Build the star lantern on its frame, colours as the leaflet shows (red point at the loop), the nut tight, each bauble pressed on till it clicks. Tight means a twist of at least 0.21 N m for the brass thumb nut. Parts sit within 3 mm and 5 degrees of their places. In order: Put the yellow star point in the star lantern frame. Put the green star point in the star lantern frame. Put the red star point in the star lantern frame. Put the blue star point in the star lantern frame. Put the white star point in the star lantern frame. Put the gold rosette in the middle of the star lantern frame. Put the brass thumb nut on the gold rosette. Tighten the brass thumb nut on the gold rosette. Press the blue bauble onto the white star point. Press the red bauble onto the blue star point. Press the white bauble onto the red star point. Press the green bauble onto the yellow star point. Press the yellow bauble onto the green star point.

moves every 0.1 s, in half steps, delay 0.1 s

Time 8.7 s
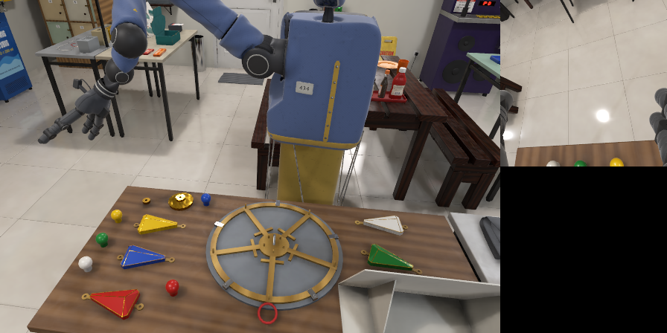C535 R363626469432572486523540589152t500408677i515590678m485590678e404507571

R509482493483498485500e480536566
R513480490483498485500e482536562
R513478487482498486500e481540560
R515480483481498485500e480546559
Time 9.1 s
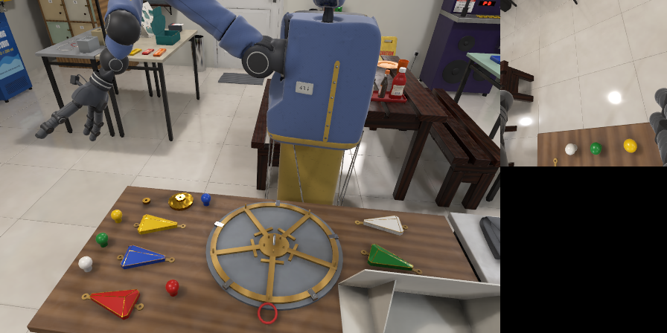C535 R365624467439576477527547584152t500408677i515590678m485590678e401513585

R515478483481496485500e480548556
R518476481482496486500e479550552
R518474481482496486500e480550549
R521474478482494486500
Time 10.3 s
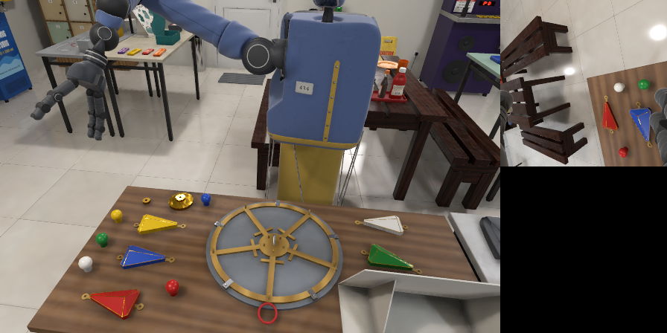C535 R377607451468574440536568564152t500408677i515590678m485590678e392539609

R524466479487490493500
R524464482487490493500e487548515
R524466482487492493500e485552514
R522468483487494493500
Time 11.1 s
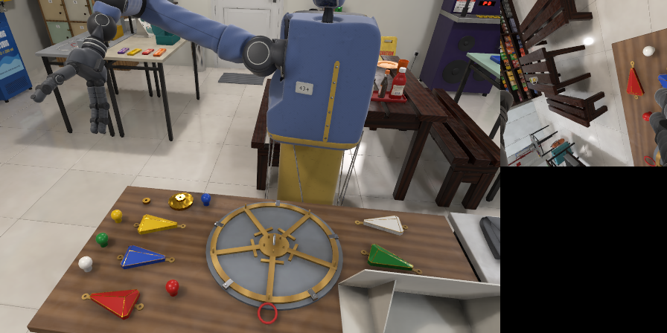C535 R387595442483563424537575555152t500408677i515590678m485590678e388553614

R517476489492494496500e493528501
R517476489492494496500e495524504
R515478493493496498500e495522504
R514480495494496499500
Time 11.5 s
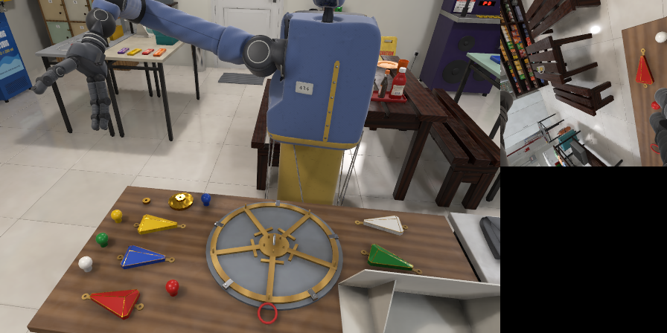C535 R389590440488559420537577552152t500408677i515590678m485590678e386558614

R512484496496498498500
R509488495496498498500
R508488497
hold
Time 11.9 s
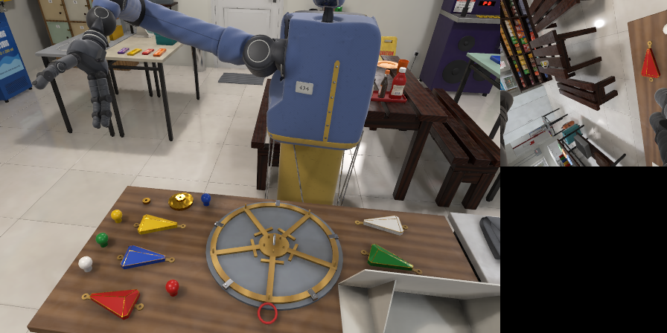C535 R392587438491556418537579550152t500408677i515590678m485590678e385561614

hold
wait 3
R506494501
R508492501
hold
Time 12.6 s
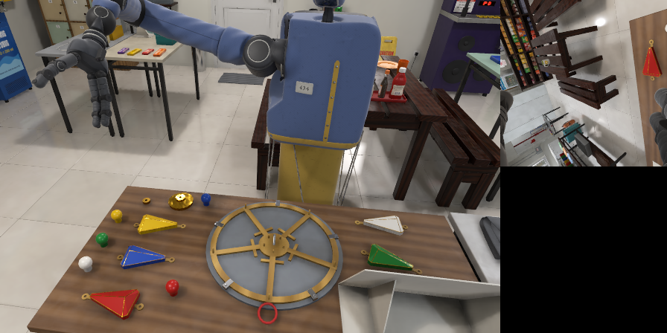C535 R392586438491556417537579549152t500408677i515590678m485590678e385561614

hold
hold
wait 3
R506498501500498500500
Re497516502
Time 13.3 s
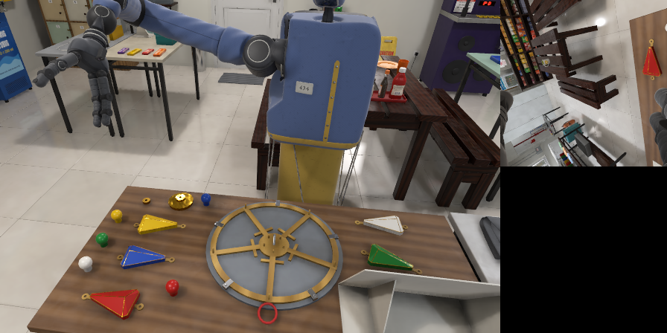C535 R393586438491556417537579549152t500408677i515590678m485590678e385561614

R504498499499498498500
R506500498
R506500498500498500500e497512502
R509502498500498500500e496516501
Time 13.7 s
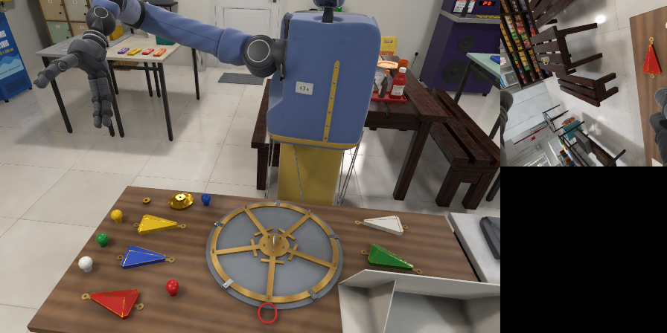C535 R393586438493555417537579550152t500408677i515590678m485590678e385563613

R509502498499496498500e497518500
R509504498e497518502
R509502495499496498500e496518498
R511504494499494498500e496518495
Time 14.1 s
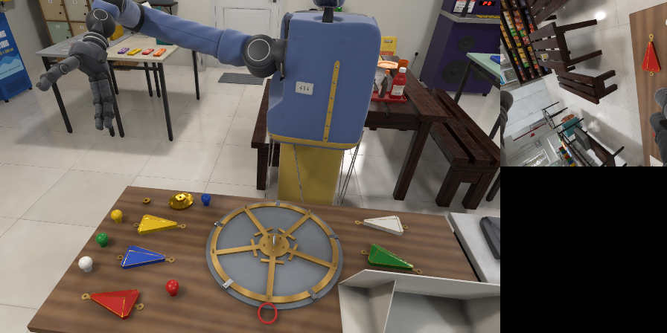C535 R394588437495555417536579550152t500408677i515590678m485590678e384567613

R512504496500494500500e496518498
R514504495500494500500e496516495
R515504493499494498500e496518495
R517504492499494498500e495522494
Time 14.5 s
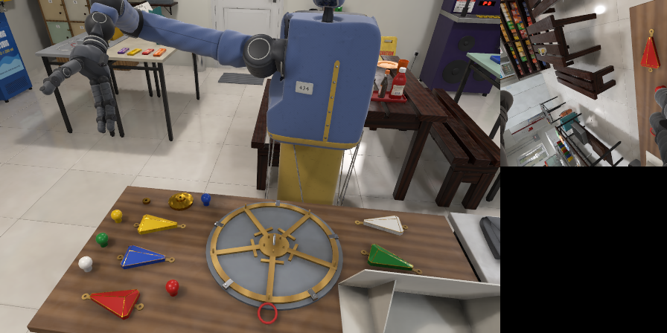C535 R396590436500555416534579551152t500408677i515590678m485590678e382572611

R518504491499494498500e495520494
R520506490499492498500e495520491
R521504488499492498500e495518491
R523504487499492498500e496516488
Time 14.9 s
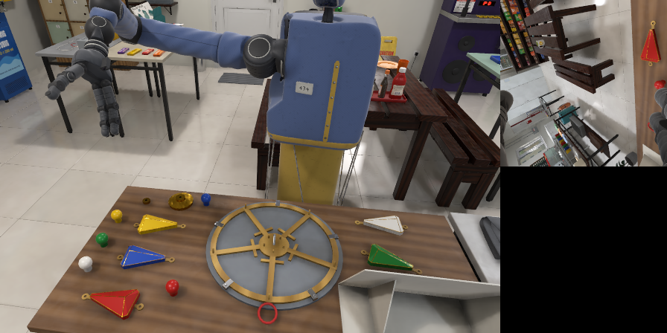C535 R399592434504554416533579552152t500408677i515590678m485590678e380578608

R526504488499490498500e496518488
R529502485499488498500e495518486
R531504484500488500500e494518482
R531502484498490501500e492520481
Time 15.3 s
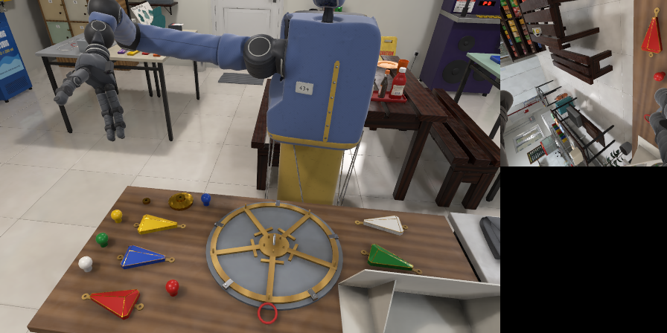C535 R404593431512553416530579554152t500408677i515590678m485590678e379584603

R534502481497488500500
R537498479497486500500
R540500479498486501500
R541498478498486501500
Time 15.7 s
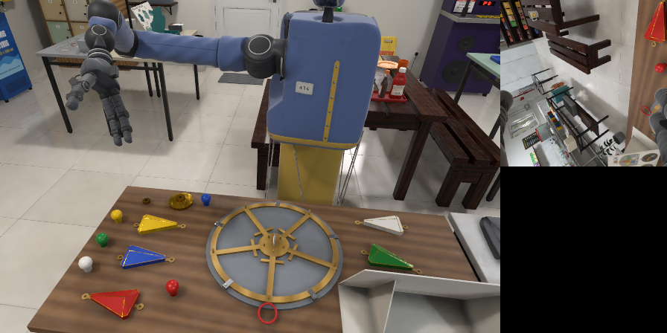C535 R411594427519552417525579556152t500408677i515590678m485590678e377589597

R546496477498486501500e496516472
R548496478498486501500e496510472
R550492479497484502500e495510471
R551492478497484502500
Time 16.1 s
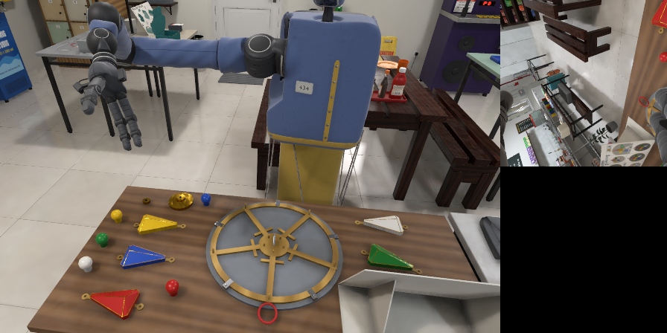C535 R420594422527551419518580557152t500408677i515590678m485590678e375594588

R553490477497484502500
R557492476498482504500e495502461
R560488476498482504500e498494461
R564482478496480505500e497494457
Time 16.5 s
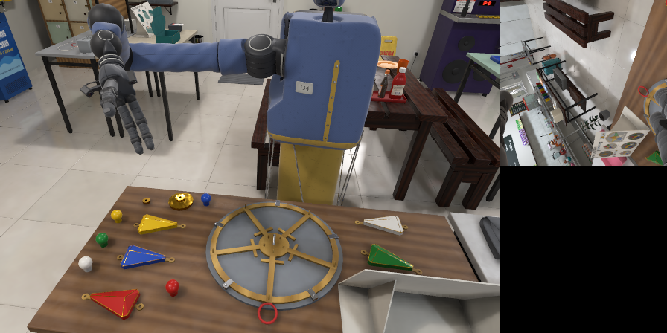C535 R430593417535551421511582557152t500408677i515590678m485590678e374597577

R567484478496480505500e497498454
R562484479496480505500e497496454
R564482481496480508500e503492455
R565482482496482508500e502490453
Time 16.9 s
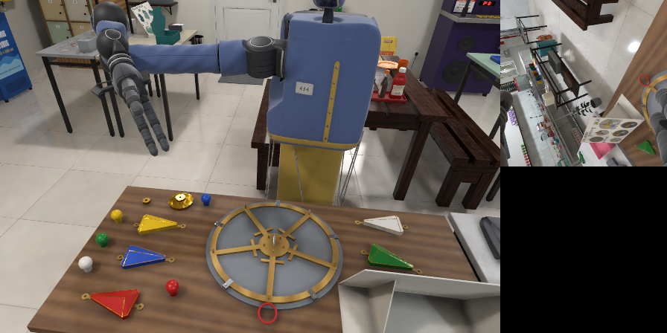C535 R443591412544551426499583556152t500408677i515590678m485590678e374596565

R568480483496482508500e503488452
R569478484497480510500e503480449
R569478487497480510500e508480448
R567478488497480510500e504478454
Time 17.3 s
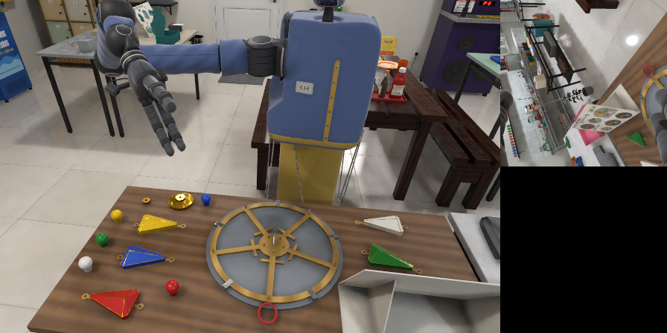C535 R459587408552552432484584552152t500408677i515590678m485590678e375592553

R569476492496480511500e507474454
R568476493494480512500e512472453
R568478496497482512500e510466457
R568478496497482512500e512462457
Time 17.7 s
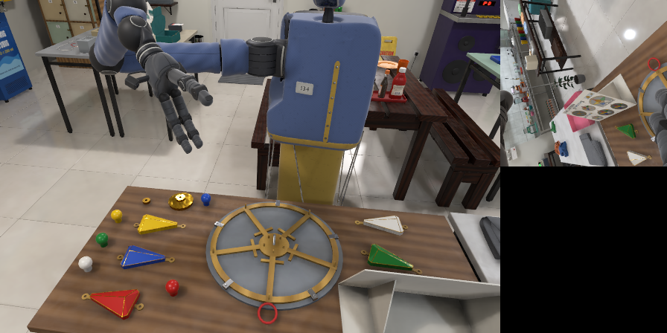C535 R473583405557555439469583546152t500408677i515590678m485590678e377586541

R567476498495480514500e516462455
R563478499497482515500e515460458
R561478501497482515500e519452460
R562478502497482515500e519450465
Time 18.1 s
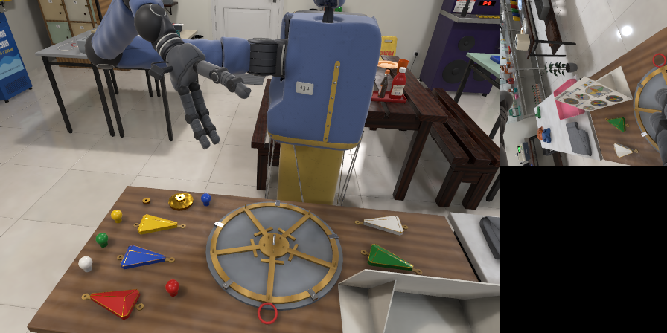C535 R486579405560559445457581539152t500408677i515590678m485590678e381576530

R559478505497484515500e520450467
R556478507497484515500e521448471
R553480507498484517500e522446473
R552482508498484517500e525448470
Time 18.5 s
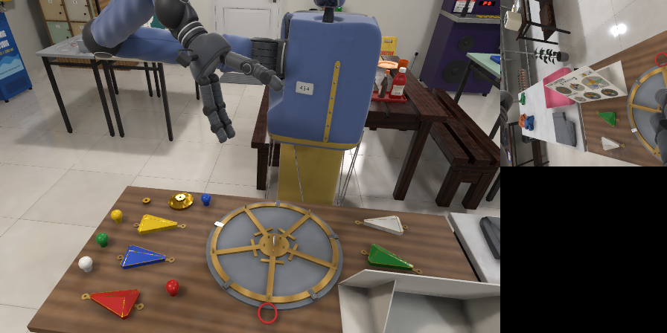C535 R499575405559565452442575530152t500408677i515590678m485590678e385564522

R549482508498486517500e524448476
R547482509498486517500e527444479
R543482510498486517500e528442483
R541484511498488517500e527442486
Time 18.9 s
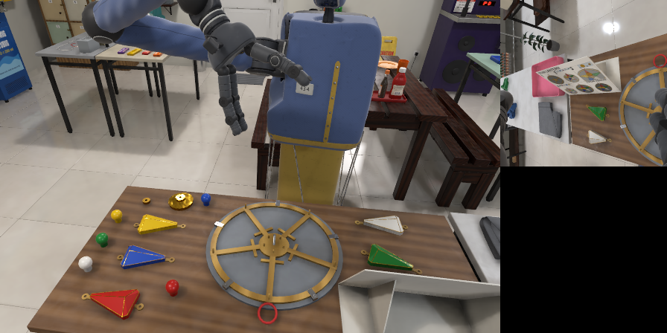C535 R510572407556571457429568521152t500408677i515590678m485590678e392551515

R539484511496488518500e529444488
R534486511498488520500e531444488
R531486511499490518500e532442493
R531484511498490517500e532442498
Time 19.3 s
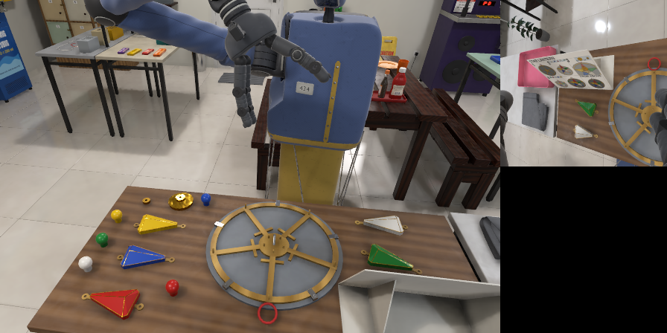C535 R517569409549578461419558513152t500408677i515590678m485590678e399538512

R527484512498492517500e530446499
R524486512498492517500e531446501
R523488513499492518500e532446503
R520486512499492518500e534450504
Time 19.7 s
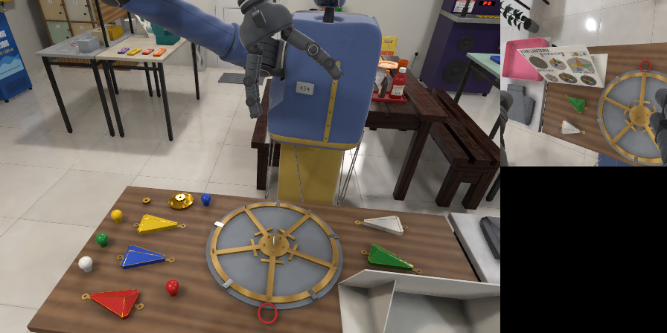C535 R522567411542583463412547506152t500408677i515590678m485590678e407524512

R519486511498494517500e533452507
R516486511498494517500e530452509
R514486512499494516500e531452511
R511486511499496516500e531456511
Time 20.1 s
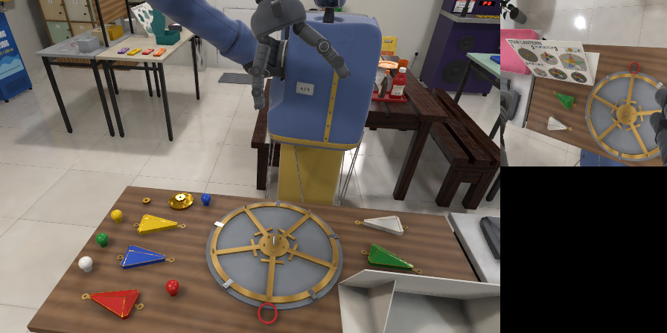C535 R525564413533587464407536501152t500408677i515590678m485590678e415513513

R509486511498496514500e530460512
R507486509498496514500e528462513
R507486509498496514500e530462512
R507488509500498513500e530464512
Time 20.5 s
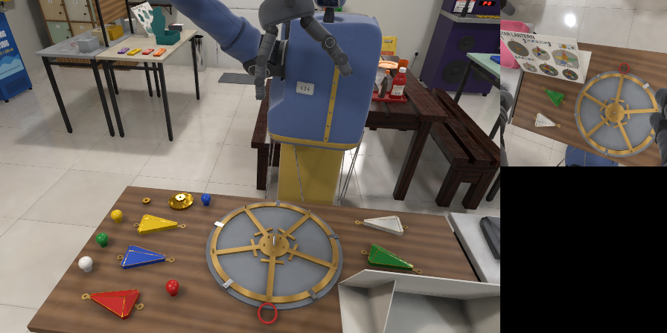C535 R526562415525590464403526497152t500408677i515590678m485590678e422503516

R507486509500498513500e528466513
R505486509500498513500e527470515
R502486509499498511500e525472516
R502488509499500511500e522474516
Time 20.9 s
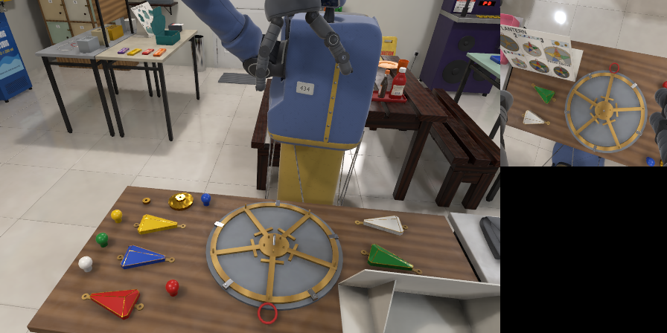C535 R526560416518592464402518495152t500408677i515590678m485590678e429494519

R502488509499500511500e521476514
R503490508500498510500e521476514
R503490508499498508500e518480514
R501488507499500508500e517482512
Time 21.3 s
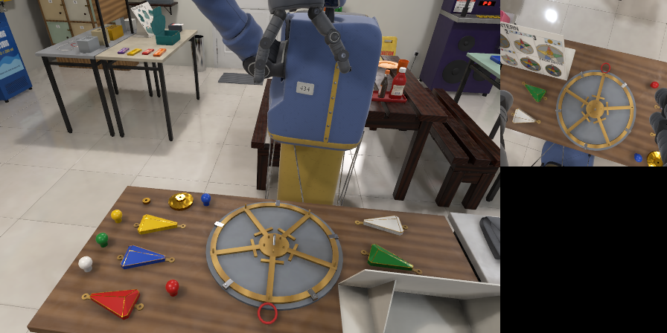C535 R526558418511593464401509494152t500408677i515590678m485590678e435488522

R501490507501500507500e516484511
R502490506499500506500e513486510
R502492506499500506500e512488509
R501492507499500506500
